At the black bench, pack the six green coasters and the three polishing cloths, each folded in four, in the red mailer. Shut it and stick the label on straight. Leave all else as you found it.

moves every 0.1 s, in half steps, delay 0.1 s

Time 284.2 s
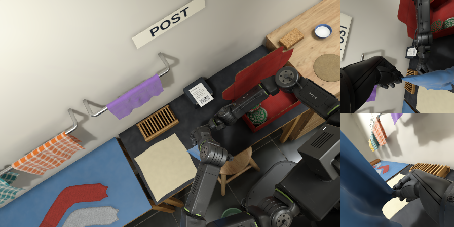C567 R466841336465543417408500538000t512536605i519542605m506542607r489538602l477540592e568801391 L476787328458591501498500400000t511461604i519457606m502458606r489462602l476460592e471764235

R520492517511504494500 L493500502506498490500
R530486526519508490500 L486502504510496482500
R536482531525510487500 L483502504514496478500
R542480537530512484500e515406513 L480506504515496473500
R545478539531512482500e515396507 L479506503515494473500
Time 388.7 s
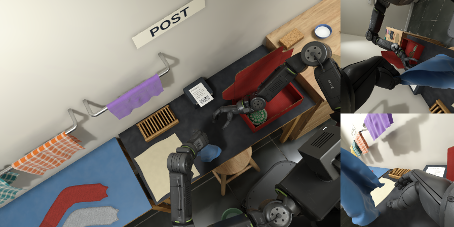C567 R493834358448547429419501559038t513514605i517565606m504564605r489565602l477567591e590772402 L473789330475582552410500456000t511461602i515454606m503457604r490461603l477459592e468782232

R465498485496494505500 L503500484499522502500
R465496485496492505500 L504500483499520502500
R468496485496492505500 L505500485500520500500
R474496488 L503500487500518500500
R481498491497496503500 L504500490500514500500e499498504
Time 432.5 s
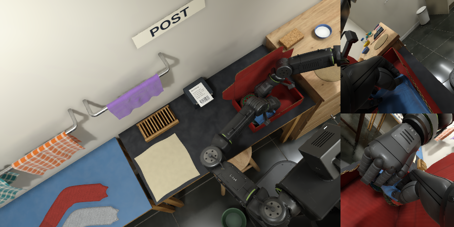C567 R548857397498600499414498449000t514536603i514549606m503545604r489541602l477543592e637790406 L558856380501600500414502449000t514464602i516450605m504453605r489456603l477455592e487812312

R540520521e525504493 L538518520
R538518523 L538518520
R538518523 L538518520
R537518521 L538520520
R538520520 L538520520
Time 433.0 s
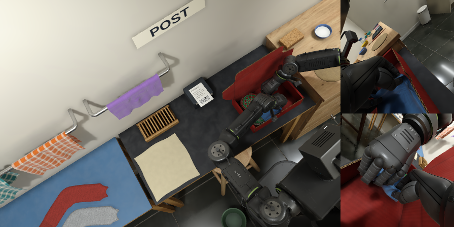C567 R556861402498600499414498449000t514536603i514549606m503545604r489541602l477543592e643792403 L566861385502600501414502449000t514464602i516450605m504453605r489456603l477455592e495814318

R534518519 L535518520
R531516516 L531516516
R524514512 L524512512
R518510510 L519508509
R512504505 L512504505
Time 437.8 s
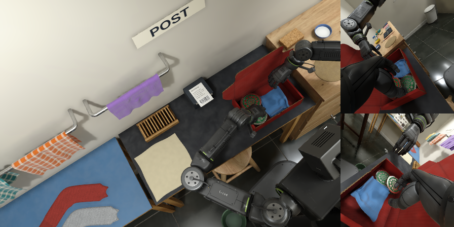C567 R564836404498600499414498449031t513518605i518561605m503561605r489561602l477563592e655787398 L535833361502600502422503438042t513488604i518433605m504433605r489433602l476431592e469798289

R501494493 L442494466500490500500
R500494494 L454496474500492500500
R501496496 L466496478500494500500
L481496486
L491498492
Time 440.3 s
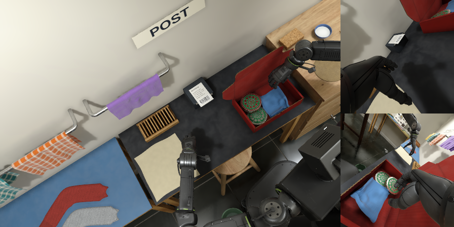C567 R564834403498600499414498449031t513518605i518561605m503561605r489561602l477563592e655787398 L462849336503600503516503401081t513508604i518414605m503413605r490413603l476415587e466799237

L439548482498458499500t500502500i500498500m500498500r500497500l500498499e500506503
L448550487498462499500m500498500r500498500
L457554489499466502500t500501500
L464558490499472502500
L477556493500480503500
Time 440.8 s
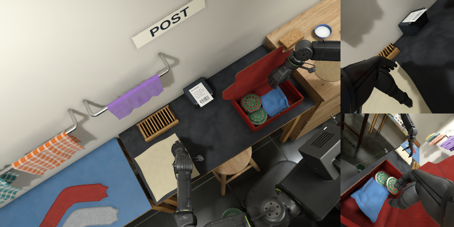C567 R564834403498600499414498449031t513518605i518561605m503561605r489561602l477563592e655787398 L449860333503600503543501410081t513510603i518411604m503410605r489410602l476412586e466801237

L485550495502486501500
L496538499
L500528500500496500500
L501520498
L501514498
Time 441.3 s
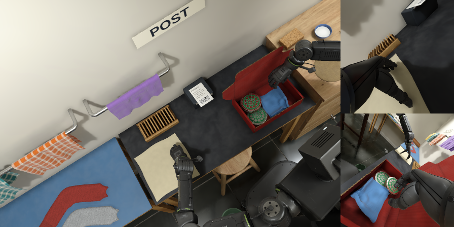C567 R564834403498600499414498449031t513518605i518561605m503561605r489561602l477563592e655787398 L447869332503600503551501414081t513510603i518411604m503410605r489410602l476412586e467805238

hold
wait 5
L503500500
hold
hold
hold
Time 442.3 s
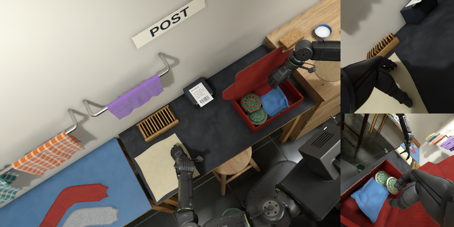C567 R564834403498600499414498449031t513518605i518561605m503561605r489561602l477563592e655787398 L447871332503600503551501414081t513510603i518411604m503410605r489410602l476412586e467806239

hold
L501500498
L501504498
L501506498
L501506498
L501506498
L503508500
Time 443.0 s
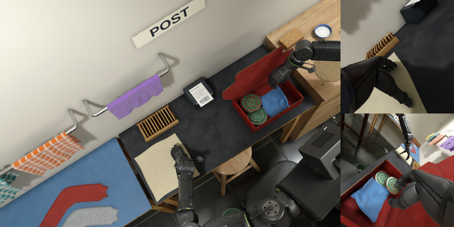C567 R564834403498600499414498449031t513518605i518561605m503561605r489561602l477563592e655787398 L447872332502600503551502414081t513510603i518411604m503410605r489410602l476412586e467806239

L506510502
L509508505
L516506509t501500500
L525506514
L532506518t503500500
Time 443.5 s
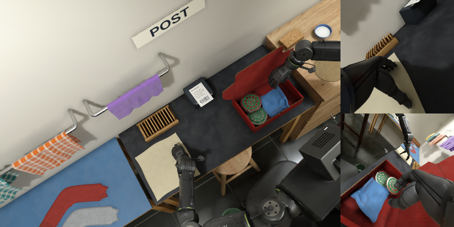C567 R564834403498600499414498449031t513518605i518561605m503561605r489561602l477563592e655787398 L448872333502600504551502414081t511511603i518411604m502409605r489410602l476412586e467807240

L538504520m502501501
L544504522m502502501
L549504526t502499501
L550504528
L546504526
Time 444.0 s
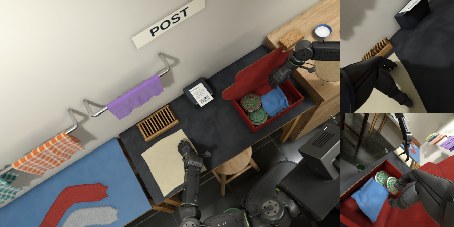C567 R564834403498600499414498449031t513518605i518561605m503561605r489561602l477563592e655787398 L456872338502600504551502414081t513511603i518411604m503409605r489410602l476412586e466809243

L534504519m501502501
hold
Lm501502501
hold
hold
Lm501503501
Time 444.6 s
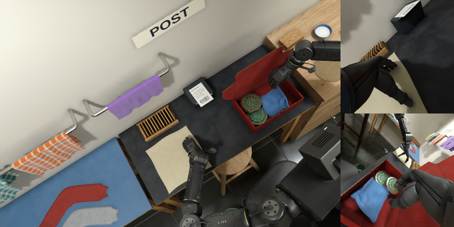C567 R564834403498600499414498449031t513518605i518561605m503561605r489561602l477563592e655787398 L461872342502600504551502414081t513511603i518411604m504410605r489410602l476412586e466811246

L501506498
hold
hold
Lt500499500
hold
L503506497
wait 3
Lt500499500m501503500
hold
Lt500498500
hold
L501506498t500497501m500504501
hold
Lt500497501
Lt500496501
Lm501504502
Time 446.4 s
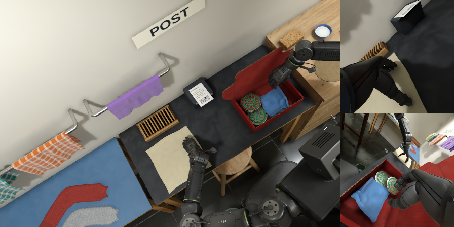C567 R564834403498600499414498449031t513518605i518561605m503561605r489561602l477563592e655787398 L462872342502600504551502414081t513508603i518411604m503410605r489410602l476412586e466811247

Lt500497500
Lt500498500
hold
hold
L501506496m501503501
hold
hold
hold
Lt501499500
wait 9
Lm500503500
L504506498
L509506502
L518506507t500499500
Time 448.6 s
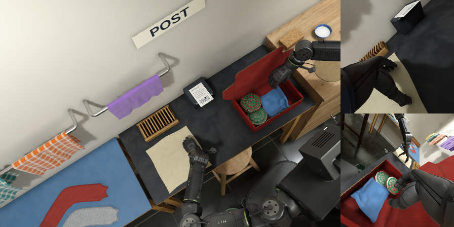C567 R564834403498600499414498449031t513518605i518561605m503561605r489561602l477563592e655787398 L462872342502600504551502414081t513507603i518411604m503410605r489410602l476412586e466811246

L528506514
L538504520m501503501
L547504525t501500500
L553504530
L558504534m502502502
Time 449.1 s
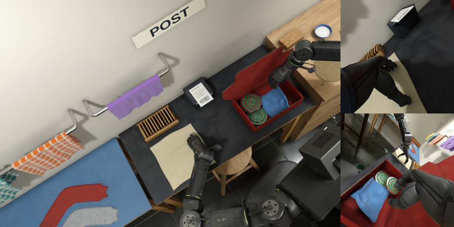C567 R564834403498600499414498449031t513518605i518561605m503561605r489561602l477563592e655787398 L468872346502600504551502414081t513507603i518411604m503411605r489410602l476412586e466813250

L561504534
L562504535
L562504535t500503501
L562504535t500504501
L562504535
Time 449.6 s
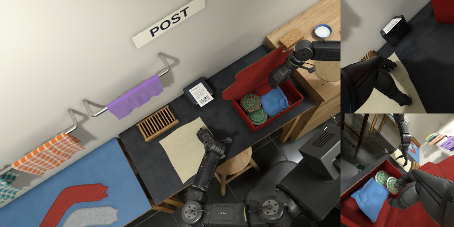C567 R564834403498600499414498449031t513518605i518561605m503561605r489561602l477563592e655787398 L481872354502600504551502414081t513509603i518411604m504410606r489410602l476412586e467818259

L562504535m501503500
L562504535
L561504534m501502500
L558502531
L552502529
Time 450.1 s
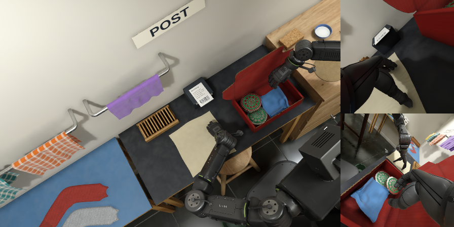C567 R564834403498600499414498449031t513518605i518561605m503561605r489561602l477563592e655787398 L493872361502600504551502414081t513511603i518411604m504411605r489410602l476412586e470823270

L546504526
L537504521m500501501
L531504516m500500501
L523504510
L516504506
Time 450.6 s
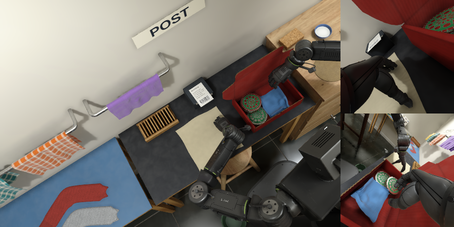C567 R564834403498600499414498449031t513518605i518561605m503561605r489561602l477563592e655787398 L502872367502600504551502414081t513511603i518411604m503410605r489410602l476412586e474826278

L509504502
Lm501502500
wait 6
Lt501499500
hold
hold
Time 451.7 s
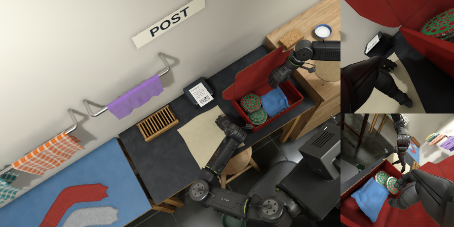C567 R564834403498600499414498449031t513518605i518561605m503561605r489561602l477563592e655787398 L503872368502600504551502414081t512511603i518411604m503410605r489410602l476412586e475826280

Lt501499500
hold
Lt501498501
hold
Lt501497501
Lm500502501
hold
Lt500498500m500503501
Lt500498500
hold
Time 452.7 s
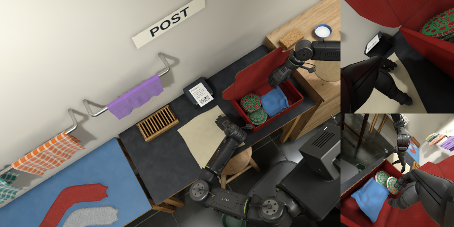C567 R564834403498600499414498449031t513518605i518561605m503561605r489561602l477563592e655787398 L503872368502600504551502414081t514508603i518411604m503410605r489410602l476412586e475826280

Lt500499500
hold
hold
hold
hold
Lm501503501
hold
Lt499499500
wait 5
Lt500499500
hold
hold
hold
Lm500503500
hold
Lm500502500
hold
hold
hold
hold
Lm501503501
Lt501499501
hold
hold
Lt501500499m500502501
hold
hold
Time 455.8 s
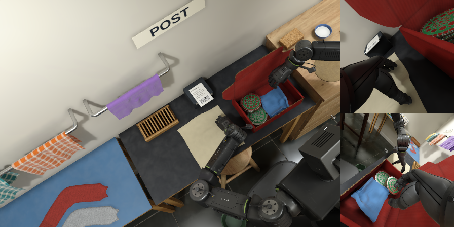C567 R564834403498600499414498449031t513518605i518561605m503561605r489561602l477563592e655787398 L503872368502600503551502414081t513506604i518411604m504410605r489410602l476412586e475826280

Lt500501501
Lt499503501
Lm500502501
Lt499503499
hold
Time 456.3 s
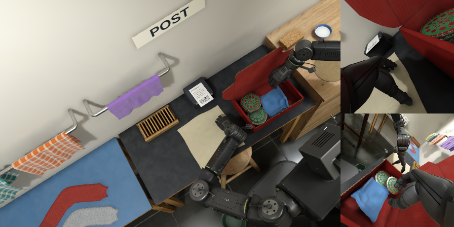C567 R564834403498600499414498449031t513518605i518561605m503561605r489561602l477563592e655787398 L503872368502600504551502414081t513509604i518411604m503411605r489410602l476412586e475826280

Lt499502499
hold
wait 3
Lt500500501
hold
Rt500499500r500501500
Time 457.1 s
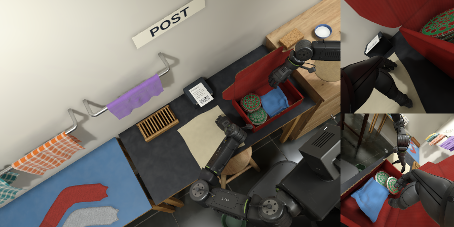C567 R564834403498600499414498449031t513518605i518561605m503561605r489561602l477563592e655787398 L503872368502600504551502414081t512511603i518411604m503411605r489410602l476412586e475826280

R492498491500508500500 L501498496
R483496483499516502500i500501500m500501500l500501500 L501492496t501499500
R471496475499528502500 L500484497e493486505
R464494469500534503500t500498500i500502500m500502500r500501500l500502500 L500476497t500499500i500501500r500501500e491476508
R458498466502540501500 L498470496500502500500m500500499e486468507
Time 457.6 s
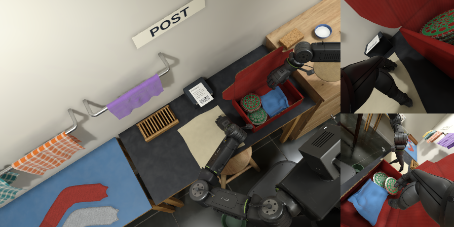C567 R562834401498600498410497456032t513517604i518562605m503562605r489562602l477564592e655787398 L503871367502600503551502414081t513510603i518411604m503412606r489410602l476412586e474826280

R456500465502542501500t500498500i500502500m500502500r500502500l500502500 L494468495t500498501i500502501m500501499r500502500l500501501e485466503
R455502466499544502500 L488466492r500502500e482460500
R455504466499544502500t500498500i500502500m500502500r500503500l500502500 L482466487t500497501i500502501m500502500r500503500l500502501e480454496
R455508466499546502500r500502500 L476468485e477446490
R454508465502546501500t500498500i500502500r500502500l500502500 L473470482t500498500m500502500r500502500l501500500e478444489
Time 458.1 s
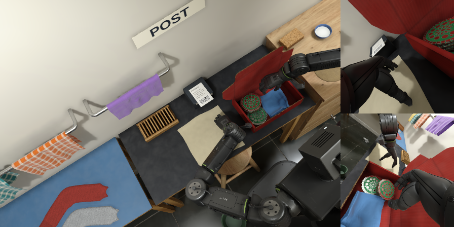C567 R553835395497600499401497486037t513515604i518564605m503565605r489565602l476566592e650785400 L502864367502600503550502414081t513508604i518414605m503413605r490413602l476414587e471818281

R451510462502544501500t500498500m500501500r500502500 L472476481t500497501m500501500l500501501e480456480
R446510461502544501500t500498500i500502500m500502500l500502500 L470478479t500491502i499503501m500502500r500503500l500503501e486470477
R443510459500544503500t500498500i500502500m500502500r500502500l500502500 L464482477t500498500i500503500m500502500r500502500l500501501e486480467
R439510460500546503500t500498500e402488524 L460482476t500496500i500501500r500503500l500502501
R438512459500546503500t500497500i500502500m500502500r500502500l501502500 L457484473501502498500t500504499i500497499m500501500
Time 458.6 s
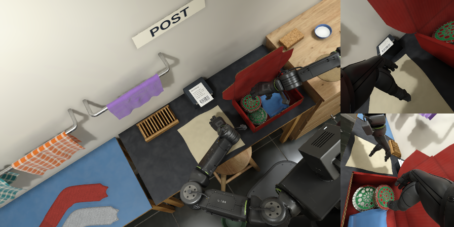C567 R541837388497600501402497519042t512512604i518567605m503567605r489567602l476569592e637783405 L495859363502600503550502414071t513501606i518417606m503416605r490417602l477417588e467809276

R435514459500546500500t500498500 L454484471t500500499i500498499m500503500r500502500l500501501
R435516459500546500500t500497500i500503500m500503500r500503500l500502500 L451486468l500501501
R433516458499546502500t500498500i500502500r500502500e371494496 L447486467t500498500i500499499m500504500r500502500l500503501
R435520459500544503500t500497500i500503500m500503500r500503500l500502500e368480484 L445490466r500502500
R435522459502544501500e362466470 L445494466500502497500t499497500i500499498m500503500r500503500
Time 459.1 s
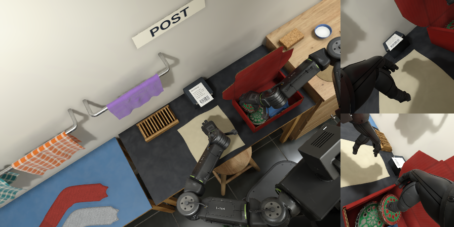C567 R527840379498600501414497551049t512508605i518570605m503570605r489571602l477572592e611782408 L485856357503600504550502413068t513501605i517421607m504420605r490419602l477419589e464806265

R432528462499540502500l500502500e370462461 L439498460t500499500i500497499m500501500l500501501
R429538463497534503500t500498500i500502500m500502500r500502500e373470451 L431504454t500492501m500502500
R427552466496530505500e380478443 L424512450t500498500i500499499m500503500r500503500l500503501
R430562468496528505500l500502499e386482436 L423520449t500498499i500505499m500504500r500504500l500503501
R442566476495524503500e405502442 L435524456t500503499i500502500m500501500r500503500
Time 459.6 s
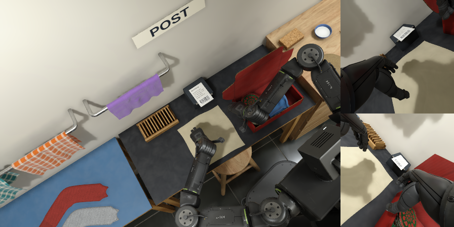C567 R512848371497600501432497573055t512506605i518573605m503573605r489574602l477574592e583776400 L471856348505600504549501413062t513495605i517418606m504424605r490423602l477422591e464803253

R458564482495522503500 L451528465t500491500i500503501m500504500
R475562489497514503500 L472534481t500499500i500504500m500501500
R488560492 L485542490i500502499
R497554497 L495544496i500501499
R500546497 L500542497i500501500l500501500
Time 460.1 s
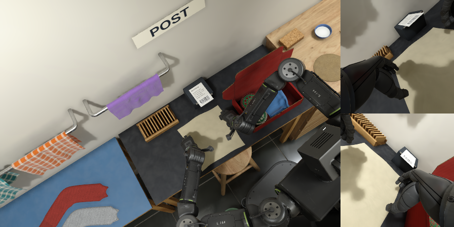C567 R502862367495600499443498582056t512505605i518574605m503574605r489574602l477573592e568780391 L460863342505600504549501413055t513494605i517425606m504427605r490426602l477424591e465804246

R501536498 L501532498i500502500
R503526500 L503526500l501501501
R503518500 L503518500l501501501
R503512500e495506496 L503512500
L503506500l500499500e499498504
